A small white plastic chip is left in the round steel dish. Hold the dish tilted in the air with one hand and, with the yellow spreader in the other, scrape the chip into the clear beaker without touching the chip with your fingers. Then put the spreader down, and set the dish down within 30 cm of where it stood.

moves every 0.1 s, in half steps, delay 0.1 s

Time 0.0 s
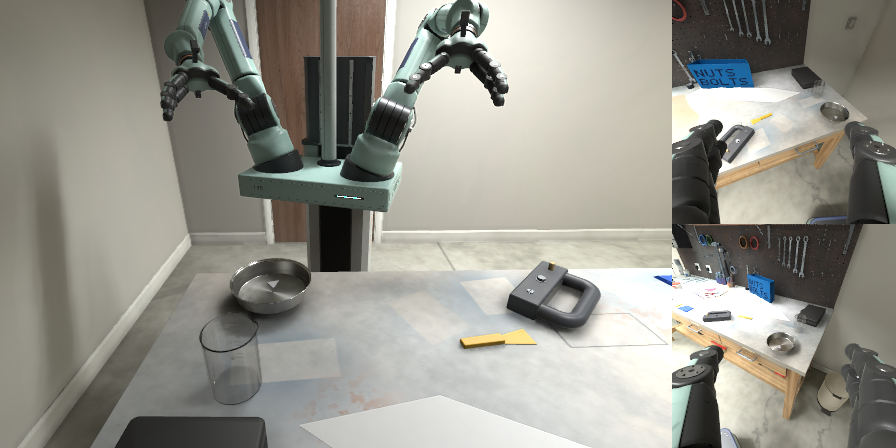C525 R427522463544542420412501452153t500408677i515590678m485590678e397454599 L563512449473553420405496529152t500592677i515409678m485409678e584474593

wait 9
L500500498
R504504494500498504500t500504500i500497500m500497500 L499506490502502498500t500496500i500504500m500504500
R507510488500496506500t500507500i500493500m500493500 L499512482504506496500t500493500i500508500m500508500
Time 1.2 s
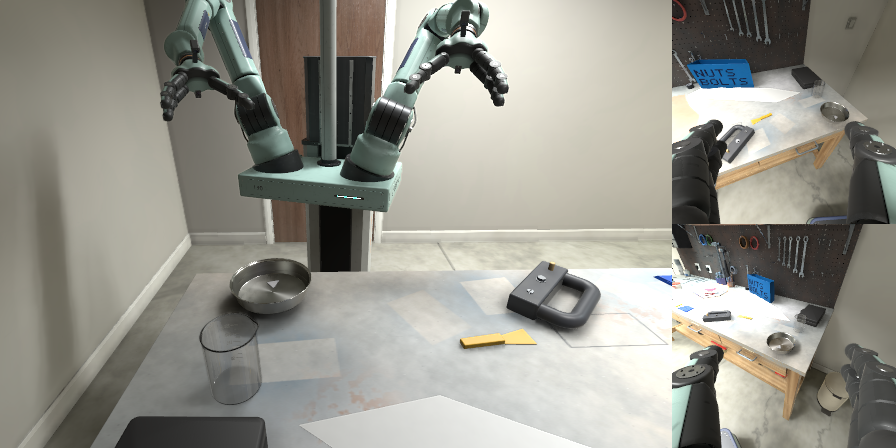C525 R427522463544542420412500452153t500408677i515590678m485590678e397453598 L563512449473553420405496530152t500592677i515410678m485410678e585473592

R511514483499494510500t500510500i500490500m500490500 L499516472506508494500t500490500i500510500m500510500
R513516481499492512500t500510500i500490500m500490500 L498520466506508492500t500490500i500510500m500510500
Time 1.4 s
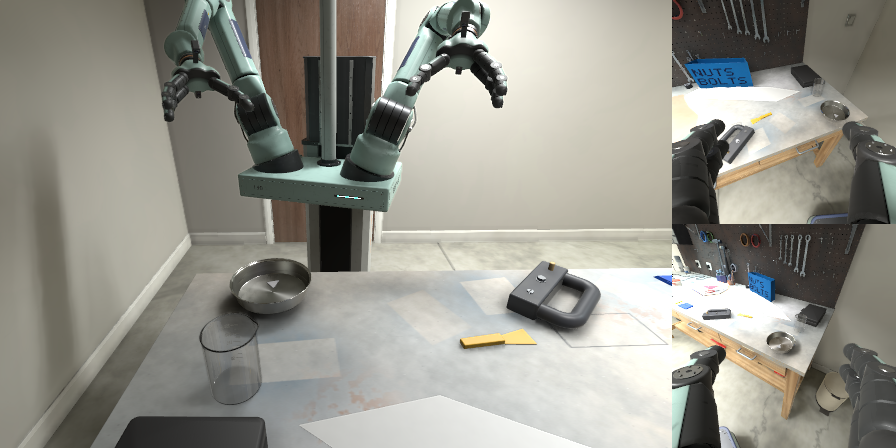C525 R428523462544543421413498450148t500414677i515584679m485584679e396453595 L563513446472555421405497532148t500586677i515416678m485416678e587471588

R515518477499490514500t500509499i500490499m500490499 L498524462506510492500t500491500i500510500m500510500
R519522473499490514500t500507499i500490499m500490499 L498526456507512490500t500493500i500510500m500510500
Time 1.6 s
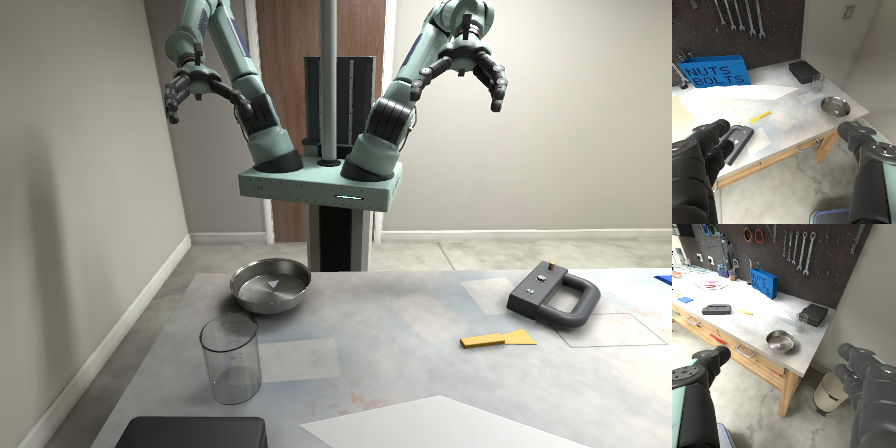C525 R430525460544545422415494448135t500421677i515578679m485578679e396451591 L563516443471558424406499535134t500579677i515423678m485423678e589468582

R521524471499490516500t500506500i500490500m500490500 L498528452509514490500t500494500i500510500m500510500
R519524471499488518500t500506500i500490500m500490500 L497528450509514490500t500494500i500511500m500511500
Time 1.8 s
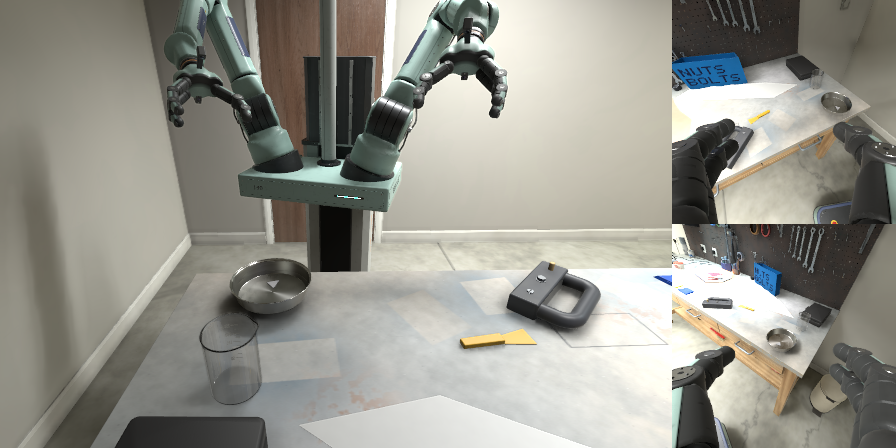C525 R432528457545547424418489444123t500425676i515571678m485571678e395450585 L563519438469561427408501540123t500575677i515429678m485429678e592464574

R519524473499488518500t500507500i500489500m500489500 L497530450507514488500t500493500i500511500m500511500
R521524473499490516500t500508500i500489500m500489500 L497530450507514488500t500493500i500511500m500511500
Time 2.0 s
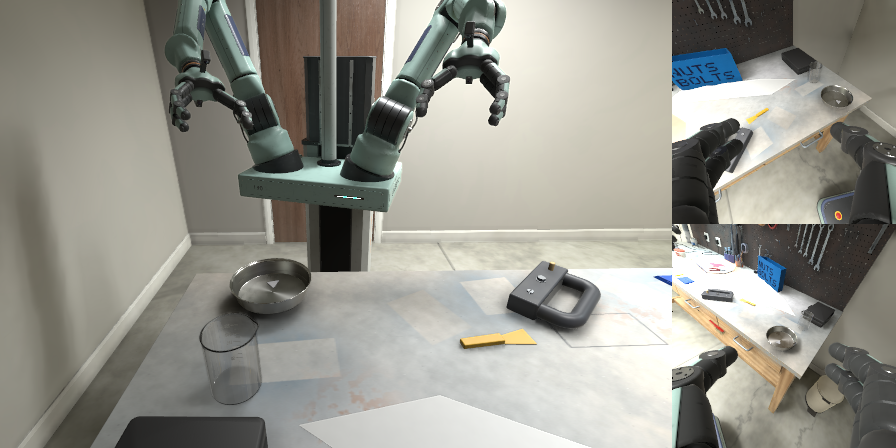C525 R434530454545550426421483441113t500429677i515565678m485565678e396448579 L562522433468565431411503545113t500571677i515436678m485436678e594461566

R521522471499490516500t500508500i500489500m500489500 L497530450509512488500t500492500i500511500m500511500
R519522471499488516500t500508500i500489500m500489500 L498530452509512490500t500492500i500511500m500511500
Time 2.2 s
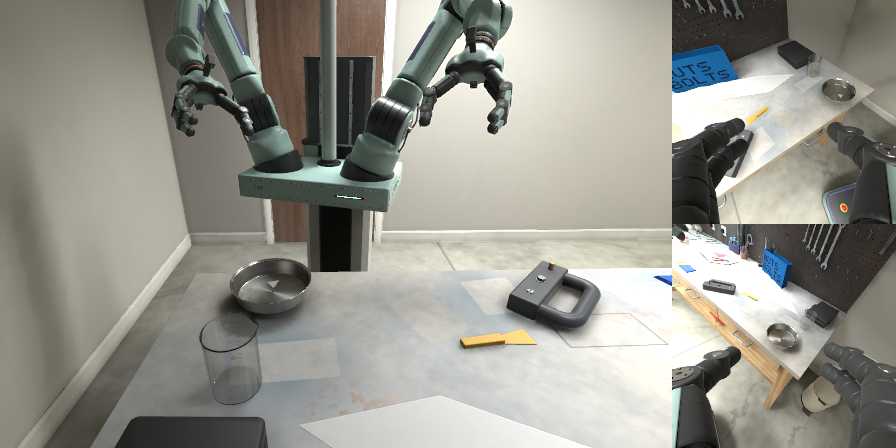C525 R436533451545552427425478438102t500434677i515558678m485558678e397447574 L562525427467568435413506550102t500567677i515442678m485442678e594458557

R519524471499488516500t500508500i500488500m500488500 L496530452509514490500t500491499i500511497m500511497
R521524471499488518500t500509500i500488500m500488500 L495528450507514488500t500491500i500511492m500511492
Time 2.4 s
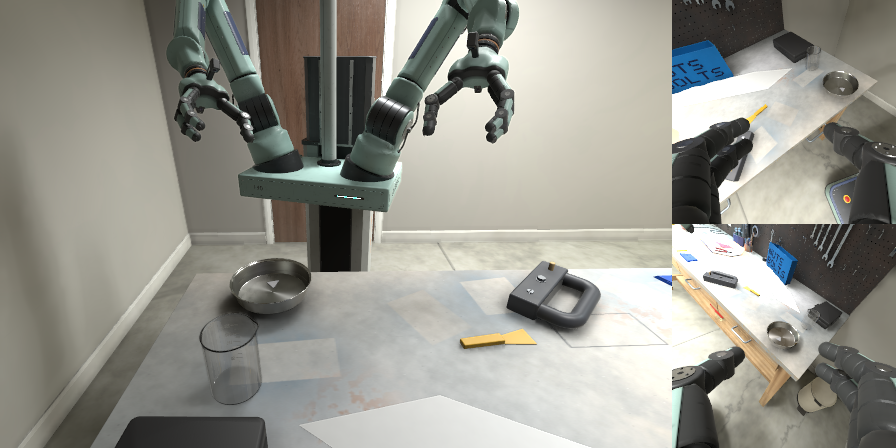C525 R439536447545555430430472434087t500440677i515549678m485549678e398446568 L562530421467573440417508555086t500560677i515451678m485451678e594456548

R521524473499490518500t500509500i500488500m500488500 L497528450507514488500t500491500i500511487m500511487
R519524473497490516500t500509500i500489500m500489500 L497530450509514490500t500491500i500510485m500510485
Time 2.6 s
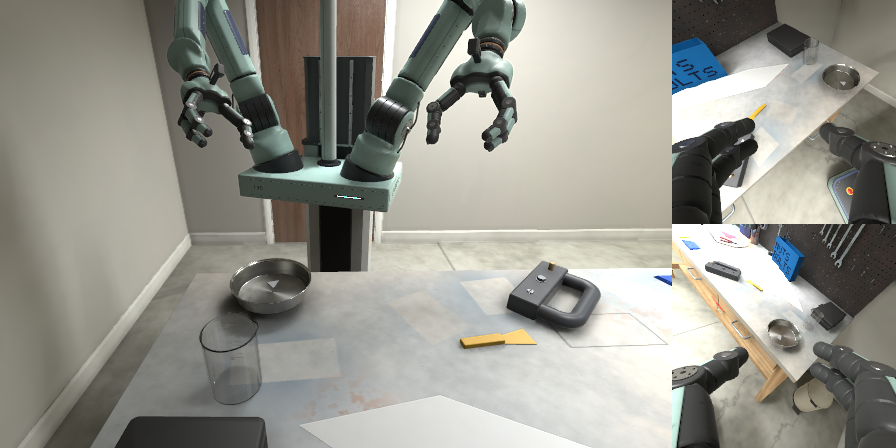C525 R441538445544557431434468432077t500444677i515544678m485544678e399445562 L561532417467575443420509559076t500556677i515457673m485457673e592453539

R521524473497488516500t500509500i500489500m500489500 L497530450509512490500t500490495i500510490m500510490
R521524471499488518500t500510500i500488500m500488500 L495532450507512488500t500490490i500510495m500510495
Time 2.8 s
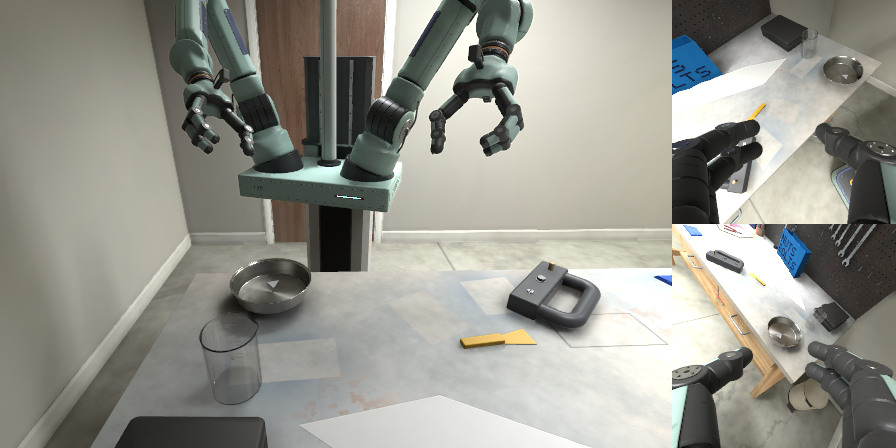C525 R443542441543560432440463429062t500451677i515536678m485536678e401445557 L561536410467579449424510564060t500548676i515466661m485466661e589451530

R519522471499490518500t500511500i500488500m500488500 L495532450507514488500t500490486i500504499m500504499
R519522473499490516500t500511500i500495500m500495500 L498530452509514490500t500490486i500503499m500503499
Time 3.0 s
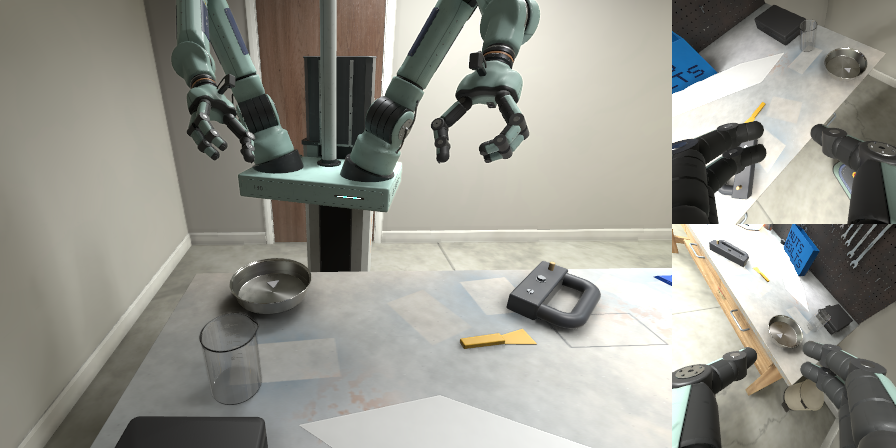C525 R445543439542562434445460427052t500456677i515530678m485530678e403445552 L561539406468582452427511567050t500542670i515470660m485470660e584449520

R519524471499488516500t500511500i500495500m500495500 L498528452507514490500t500490492i500503500m500503500
R521524471499488516500t500511500 L497530450507512488500t500492496
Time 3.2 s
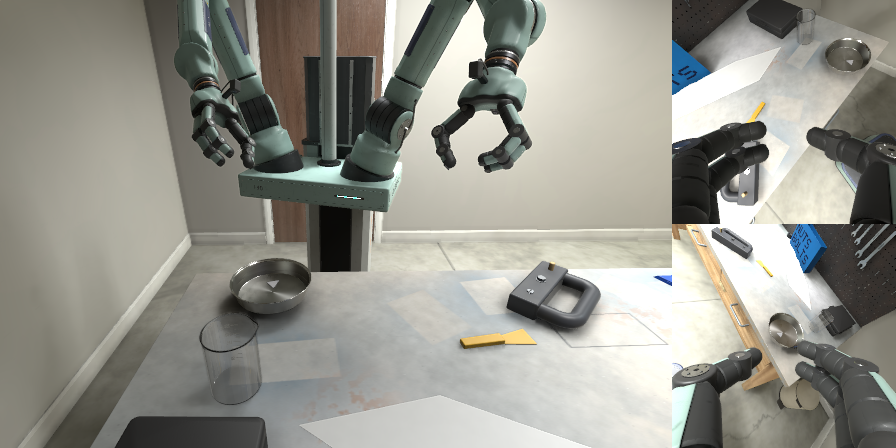C525 R447547435541565436452455425039t500465677i515526678m485526678e405445547 L560543400469585457432512573040t500534659i515472660m485472660e576447511

R521522473499488518500t500511500i500497500m500497500 L498532452507512488500t500498502i500501500m500501500
R519524475499490518500t500507498i500493498m500493498 L498532452509514488500t500501501i500504498m500504498
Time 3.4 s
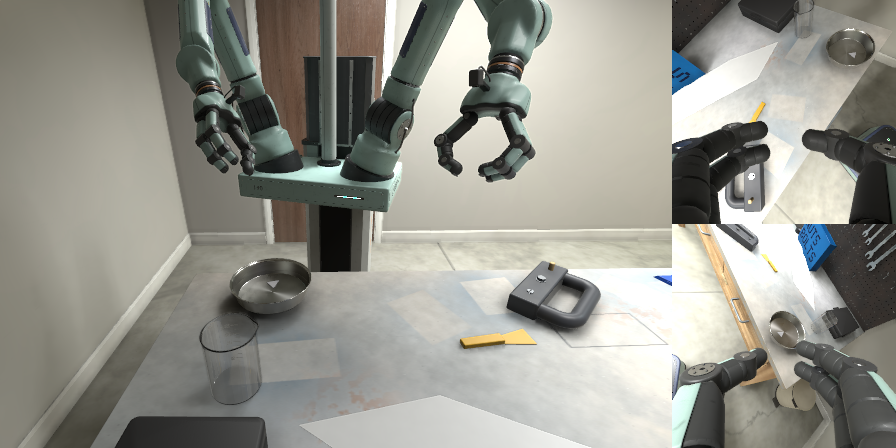C525 R449549433540566437457453423032t500470677i515524678m485524678e407445542 L560545396471587461435512575035t500531659i515473660m485473660e567447501

R519524473499490516500t500501500i500499500m500499500 L498532452509514488500t500497500i500501500m500501500
R519524473499490516500t500502500 L496534452507514490500
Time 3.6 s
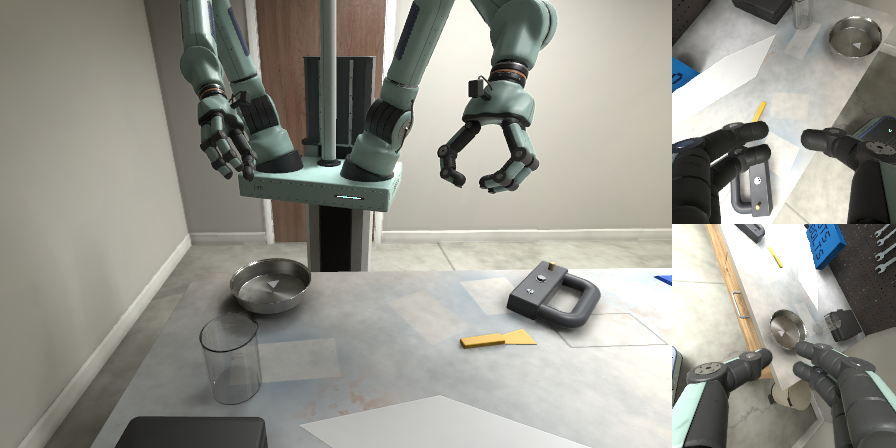C525 R451552429538569438464450421024t500475676i515520677m485520677e409446537 L560550390473590467441512580034t500531660i515475659m485475659e561449492

R519522473497488518500t500508498i500496499m500496499 L496534454507514490500t500497499i500499501m500499501
R521522477497488518500t500500501i500501500m500501500 L496534456507514490500i500499500m500499500
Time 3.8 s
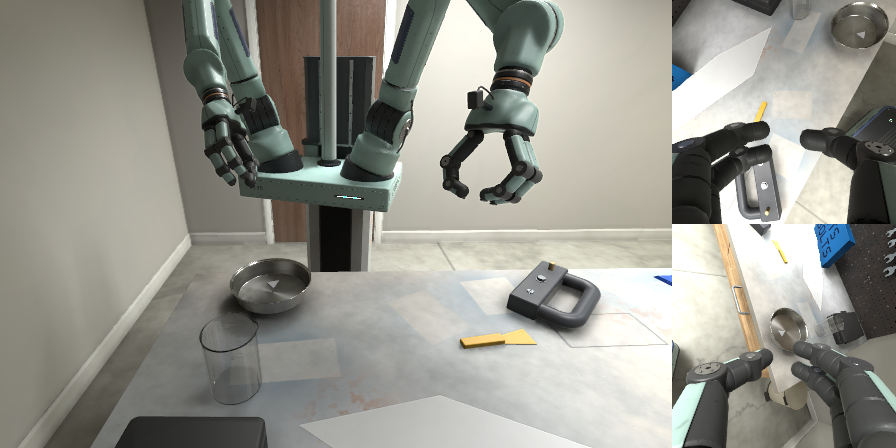C525 R453555426536571439471447420022t500477676i515521678m485521678e412446533 L560554385475592471446512583032t500528659i515474660m485474660e557452484

R519524475499488516500t500499501 L496534456507514488500
R517526475499490516500i500503501m500503501 L496534456507514488500
